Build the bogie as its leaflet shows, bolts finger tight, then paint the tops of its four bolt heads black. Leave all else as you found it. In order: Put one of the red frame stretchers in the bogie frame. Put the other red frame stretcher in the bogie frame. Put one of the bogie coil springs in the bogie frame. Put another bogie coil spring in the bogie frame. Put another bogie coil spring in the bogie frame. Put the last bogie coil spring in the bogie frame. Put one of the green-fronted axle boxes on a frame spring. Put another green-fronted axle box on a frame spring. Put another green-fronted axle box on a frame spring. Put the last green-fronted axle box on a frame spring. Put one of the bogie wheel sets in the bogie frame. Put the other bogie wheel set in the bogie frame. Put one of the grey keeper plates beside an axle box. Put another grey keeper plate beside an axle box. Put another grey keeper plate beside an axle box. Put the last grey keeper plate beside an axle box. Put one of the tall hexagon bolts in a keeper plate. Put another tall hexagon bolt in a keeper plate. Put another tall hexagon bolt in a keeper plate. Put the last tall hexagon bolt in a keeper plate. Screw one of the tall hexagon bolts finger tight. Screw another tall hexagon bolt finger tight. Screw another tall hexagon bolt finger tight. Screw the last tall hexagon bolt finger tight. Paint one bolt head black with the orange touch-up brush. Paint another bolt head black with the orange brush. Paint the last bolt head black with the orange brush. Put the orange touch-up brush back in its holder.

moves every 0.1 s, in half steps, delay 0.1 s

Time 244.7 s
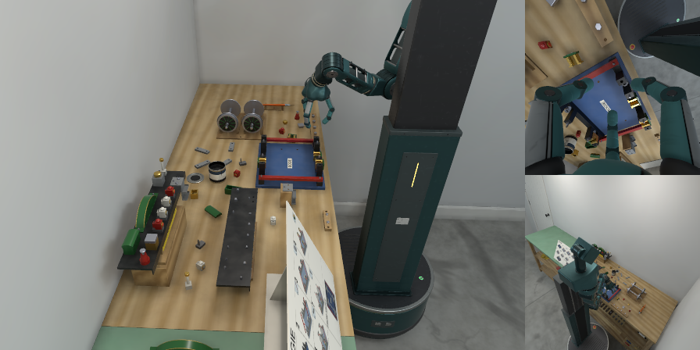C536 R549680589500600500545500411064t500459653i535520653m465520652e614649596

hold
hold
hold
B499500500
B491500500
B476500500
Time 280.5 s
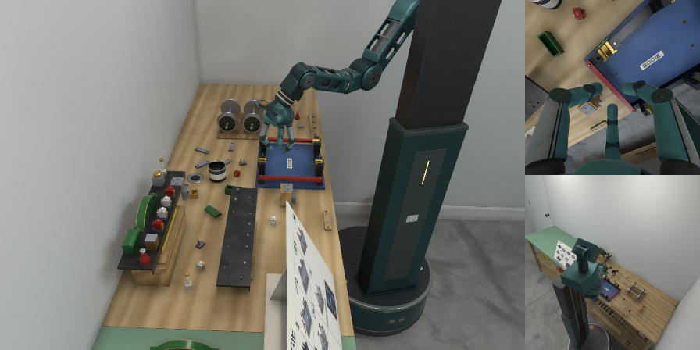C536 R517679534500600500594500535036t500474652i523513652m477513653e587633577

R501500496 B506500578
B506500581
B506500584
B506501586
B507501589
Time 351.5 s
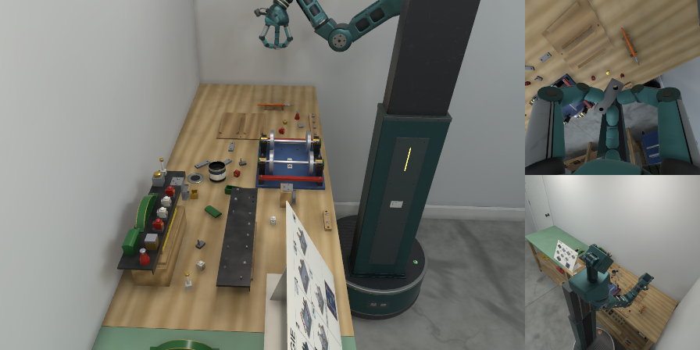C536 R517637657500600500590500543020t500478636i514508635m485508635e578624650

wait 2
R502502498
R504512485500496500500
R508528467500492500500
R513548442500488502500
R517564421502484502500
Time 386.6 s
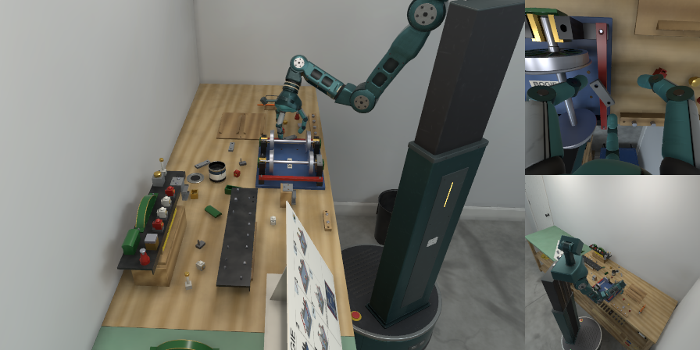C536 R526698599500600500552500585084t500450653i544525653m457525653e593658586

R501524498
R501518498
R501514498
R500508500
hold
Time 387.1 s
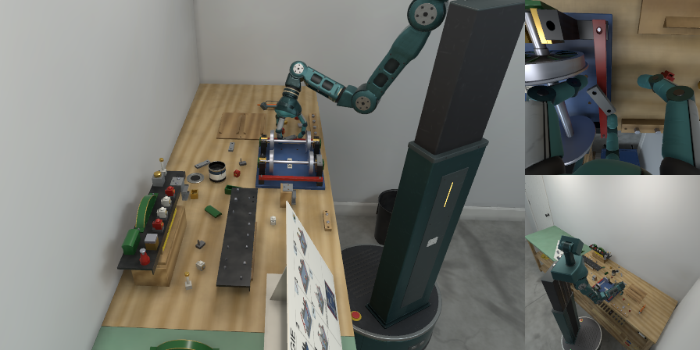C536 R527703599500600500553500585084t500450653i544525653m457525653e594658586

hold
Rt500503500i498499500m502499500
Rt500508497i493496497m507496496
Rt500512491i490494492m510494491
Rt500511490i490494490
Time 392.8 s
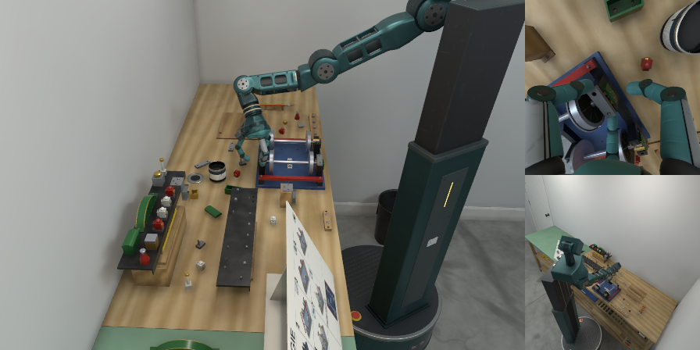C536 R498696547505600491456510589058t500460648i528516647m465520645e551623569

Rt500501500m500500501
Rt500499501i501500501m499500501
Rt500498503i502501504m499501503
Rt500498504m498501504
Rt500497504i502501503m498501504
Rt500495502i507504502m495503506
Ri508505501m497502503
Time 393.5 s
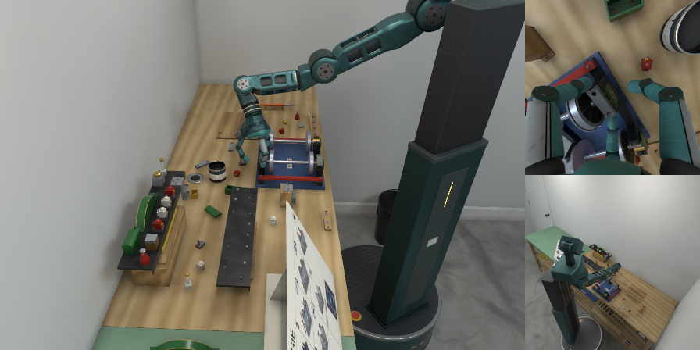C536 R498696547505599491456510589065t500456653i530517651m462522649e551623569

Ri508505501
Rt500500499
R500494500i503502500
R500486500
R500470500i502501500
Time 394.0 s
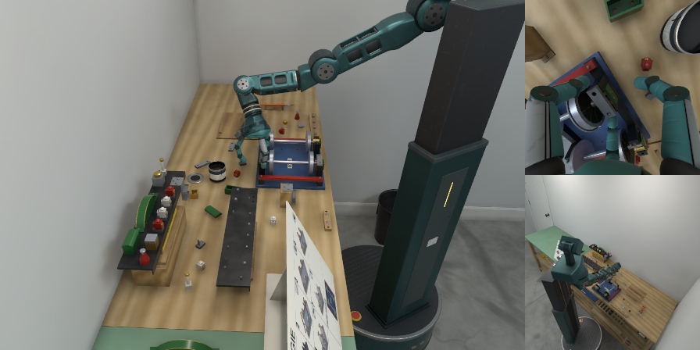C536 R498696547505599491456510589077t500453653i539523653m459524652e551623569

R500452500
R502454501
R502474501
hold
hold
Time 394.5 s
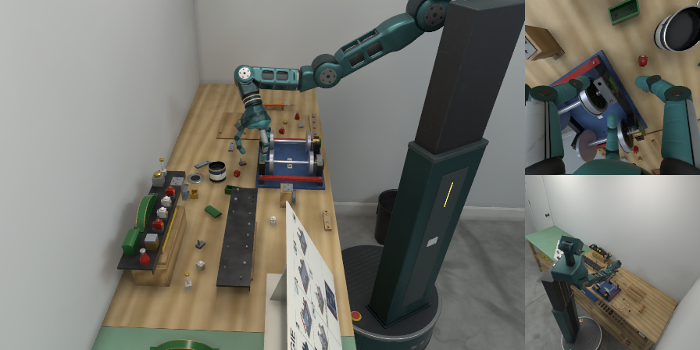C536 R498687547505600491456510589078t500453652i541524653m459524652e553626569

R500500500
hold
hold
R500496500498500514500t500506496i495497496m505497498
R502490501495500528500t500510490i490494488m510495490
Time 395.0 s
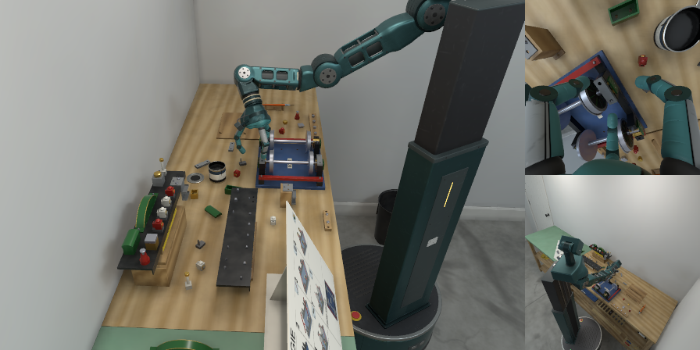C536 R497687547502600491456509589075t500455652i540523652m460523652e555629569

R510480508493504538500t500512487i490494487m511494488
R512464518492508544500t500512488i490494488m510494487
R515458526492512544500t500506497i499500501m501500501
R523466553492526529500t500495505i501500500m499501500
R530480589492544508500t500496501i498499497m502499497
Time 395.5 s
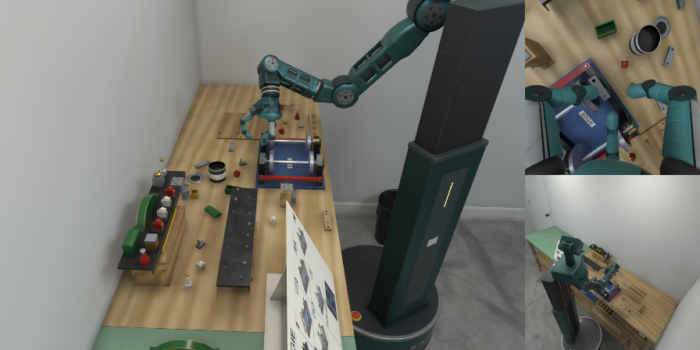C536 R499679551469594487461500592048t500469639i529516641m471517641e570645572

R535488612492556492500t500500496i498499495m503499494
R537490618492560488500t500505494i497499497m503498496
R537490618493562486500t500503497
R538488616494562489500t500504497i496498498m503498498
R539488614494562489500t500501500i499500500m501499500
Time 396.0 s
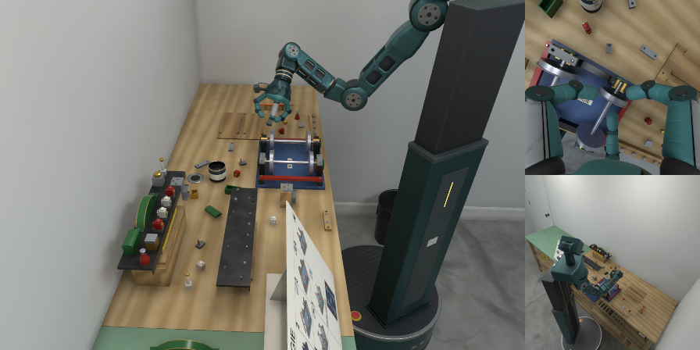C536 R509676583471596497516508598043t500469636i525515636m474515636e584653584

R541490615494564489500t500499502i498499500m501499500
R538490616493564491500t500500501i501501501m499500501
R538490616495564491500
R537490618494564493500
R538490616494564493500
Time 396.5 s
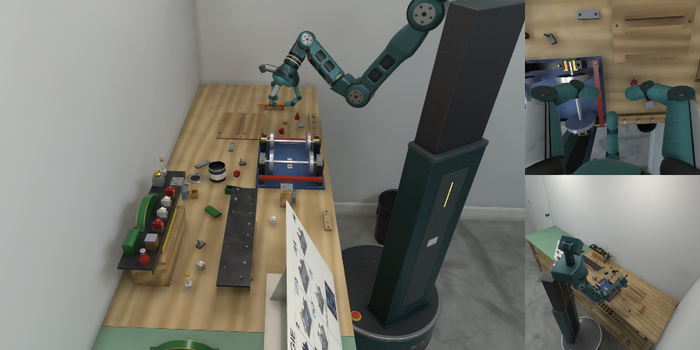C536 R519673609479598504562511578042t500470637i525514636m475515636e589655591

R537488618494564493500
R538488616494564493500
R538490616494564493500
R538490616495562496500
R538490616495560496500
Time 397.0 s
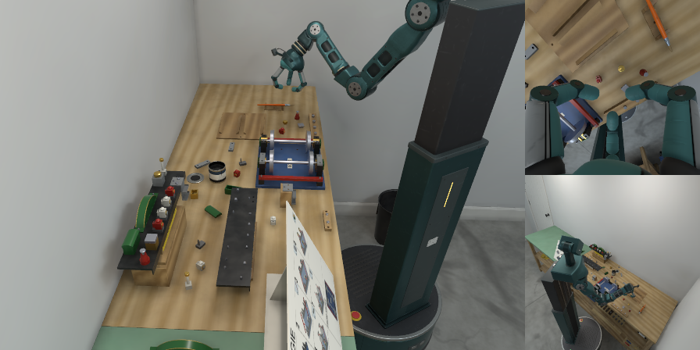C536 R529671639488599506595510531042t500470636i525515636m475515636e592652601

R537488618495560496500
R537488618495560496500
R538488616495558496500
R538490616495556496500
R538490616495556496500
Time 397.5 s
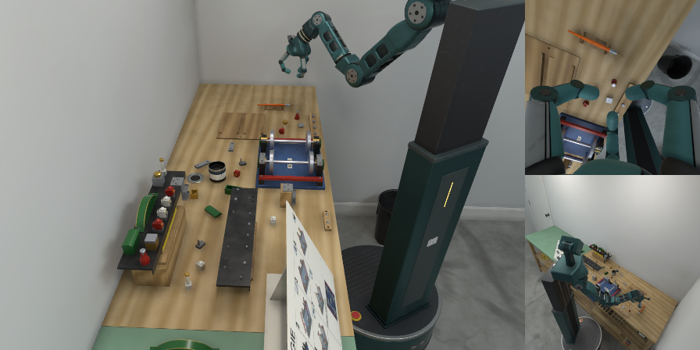C536 R539668669494600505597507478042t500470636i525515636m475515636e593646614

R538490616497554497500
R537488618497552497500
R537488618496552498500
R538488616496550498500
R531492596497542497500
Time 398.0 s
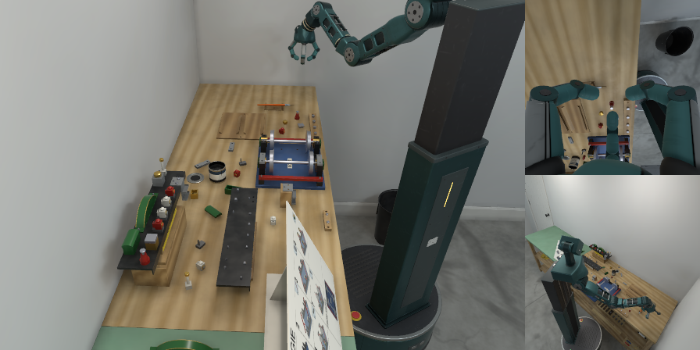C536 R550665699499600502577502436042t500470636i525515636m475515636e593632630

R523494570499530497500
R510496539500516500500
R503498514
hold
hold
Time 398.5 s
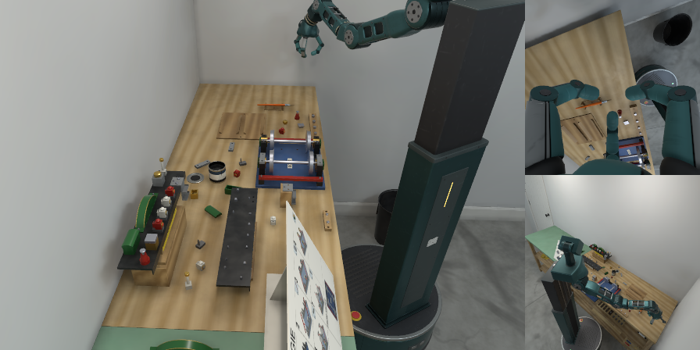C536 R554664712500600500563500423042t500470636i525515636m475515636e593620639

R500500500501500498500
B500500504
B501500511
B502500522
R496500498 B502500532
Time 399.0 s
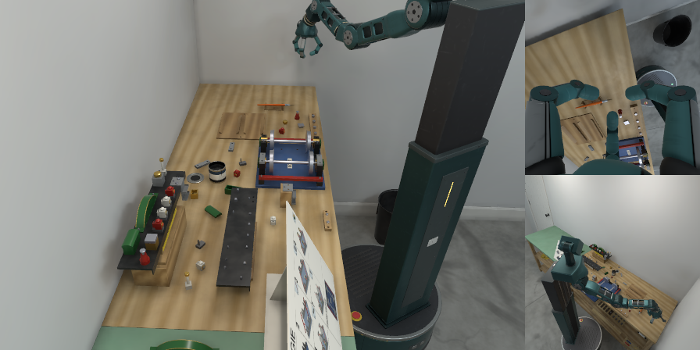C536 R550664710501600500565500424042t500470636i525515636m475515636e590620638

R495500498 B503500541
B504500550
B505500558
B505500565
R498500499 B505500571
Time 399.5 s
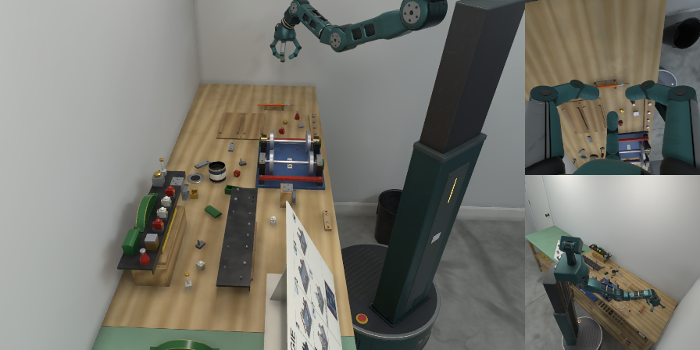C536 R524664696501600500577500436042t500470636i525515636m475515636e578620633

B505500576
B506501580
B507501584
B507501586
B506501587
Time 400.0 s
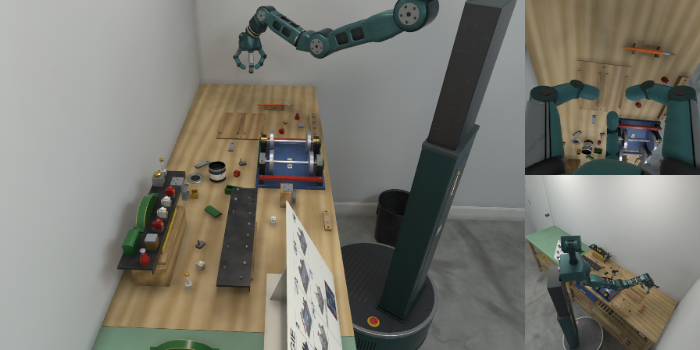C536 R487664662501600501591500459042t500470636i525515636m475515636e556619617

B506501587
B506501585
B507501582
B506501578
B506500573
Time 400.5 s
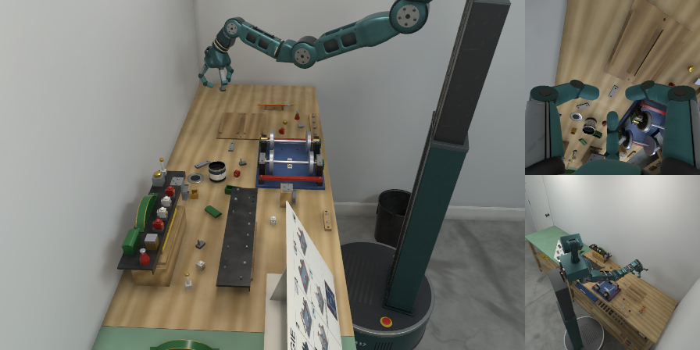C536 R458664612500600501600500491042t500470636i525515636m475515636e536619589

B505500567
B505500560
B504500553
R502500501 B503500545
B502500535
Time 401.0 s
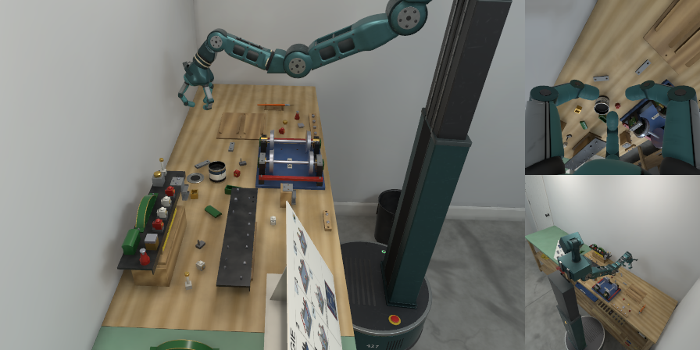C536 R448664576500600501599500512042t500470636i525515636m475515636e530620570

R501500504 B502500526
B501500516
R501500504
hold
hold
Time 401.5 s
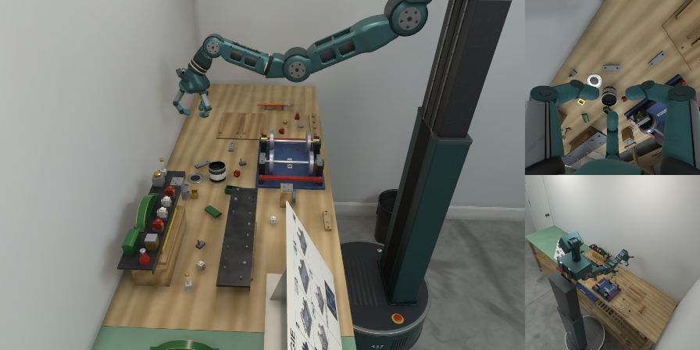C536 R447664567500600501599500517042t500470636i525515636m475515636e529620565

hold
hold
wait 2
R500508500e500508500
R500520500e500520500
R500534500e500536500
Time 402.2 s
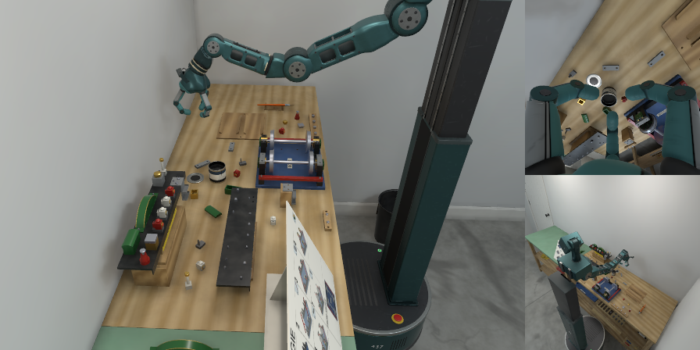C536 R447665568500600501599500517042t500470636i525515636m475515636e529621565

R500546500e500546500
R500556500e502550500
R500558500e502548500
R500548500e500544500
R500544500e500544500
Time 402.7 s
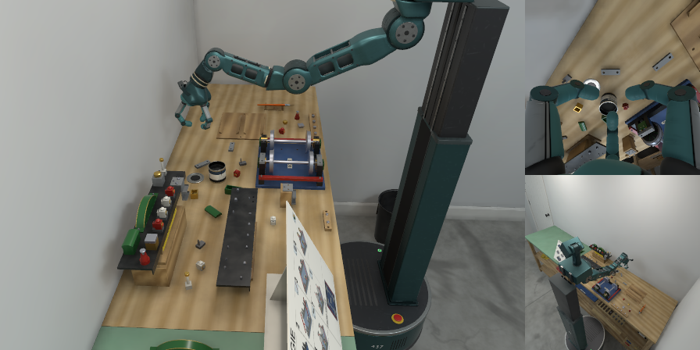C536 R447678568500600501599500517042t500470636i525515636m475515636e529633565

R500542500e500544500
R500542500e500544500
R500542500e500544500
R500542500e500544500
R500544500e500544500
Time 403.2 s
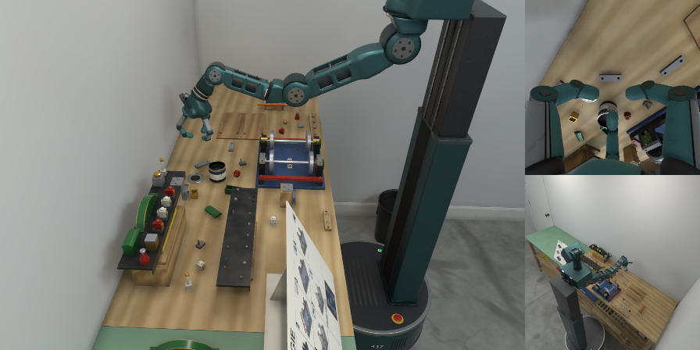C536 R447689568500600501599500517042t500470636i525515636m475515636e529644565

R500544500e500544500
R500542500e500544500
R500540500e500544500
R500530500e498542500
R500518500
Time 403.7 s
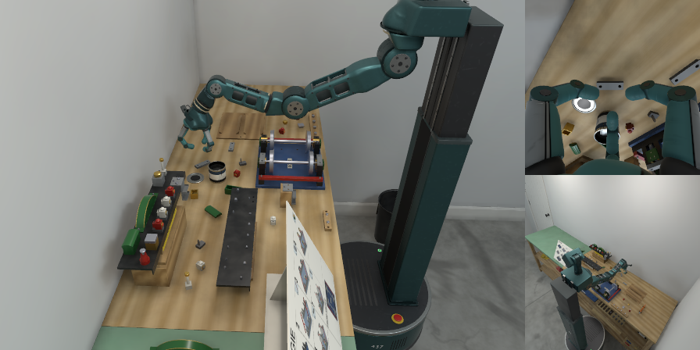C536 R447700568500600501599500517042t500470636i525515636m475515636e529656565

hold
hold
hold
hold
hold
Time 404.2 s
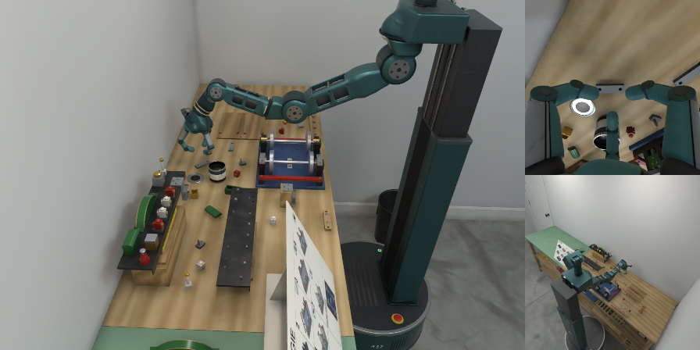C536 R447701568500600501599500517042t500470636i525515636m475515636e529657565

E494500
E476500
E447500
E413500
E382500
E358500
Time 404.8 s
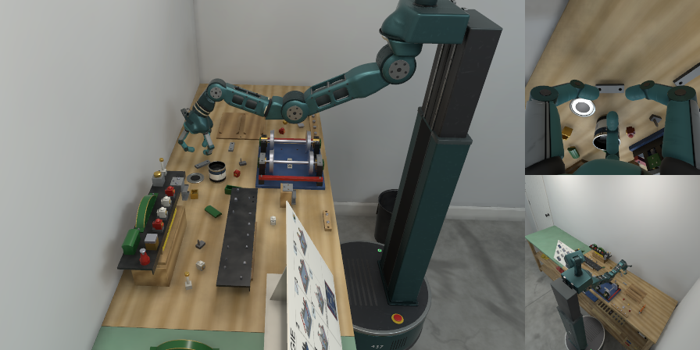C536 R447701568500600501599500517042t500470636i525515636m475515636e529657565

E341500
E334500
E336500
E348500
E369500
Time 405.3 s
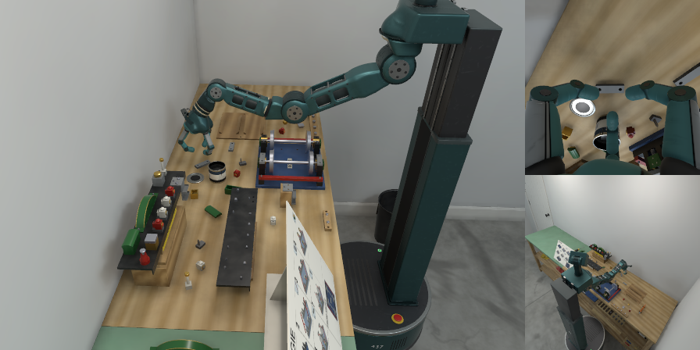C536 R447701568500600501599500517042t500470636i525515636m475515636e529657565

E397500
E432500
hold
hold
hold
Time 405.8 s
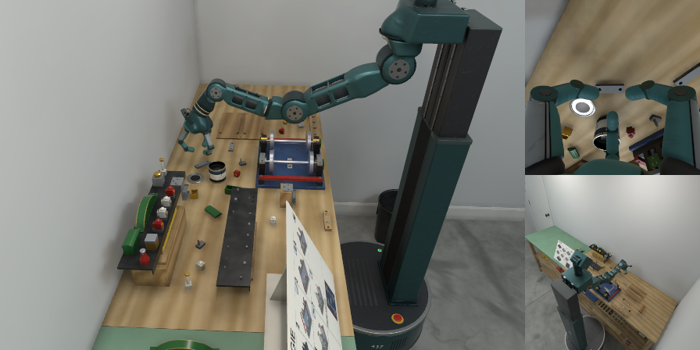C536 R447701568500600501599500517042t500470636i525515636m475515636e529657565

hold
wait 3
R500502494500498500500
R497504486498498500500
R498504488498498500500
hold
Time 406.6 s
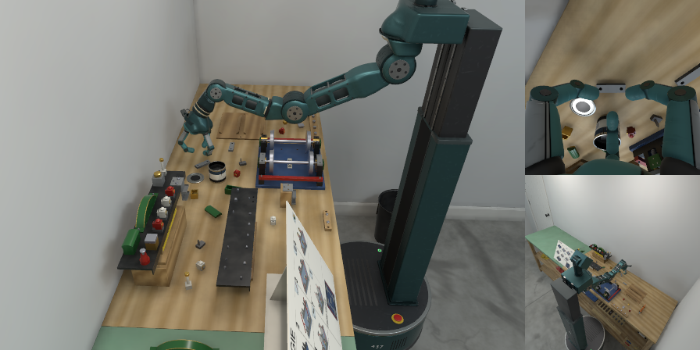C536 R447702566500600500598500518042t500470636i525515636m475515636e529657565

hold
hold
hold
R502518500
R502536500
R502548500
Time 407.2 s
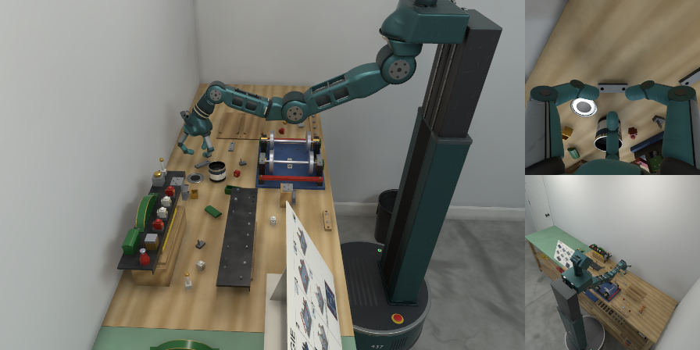C536 R447704566500600500598500518042t500470636i525515636m475515636e529657565

R502546500500502500500
R502540500
R500534500
R500524500
R500516500
